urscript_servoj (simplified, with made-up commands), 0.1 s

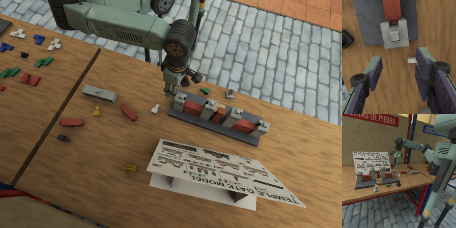R joints 33 106 -73 120 -68 96 8, 564 198 170, 0 1 -100, 99 -13 0, 45. Torso joints 616. Base. Camera 891 274 761, -36 -8 -93, -34 94 5
servoj([0.5795, 1.8449, -1.2702, 2.0868, -1.1826, 1.6776, 0.1326])
rq_move(160)
set_torso([0.616])
set_base([0.000, 0.000, 0.0000])

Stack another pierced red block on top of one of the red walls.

servoj([0.6905, 1.7841, -1.3139, 2.1401, -1.2474, 1.6666, 0.1419])
rq_move(157)
set_base([0.000, 0.000, 0.0001])
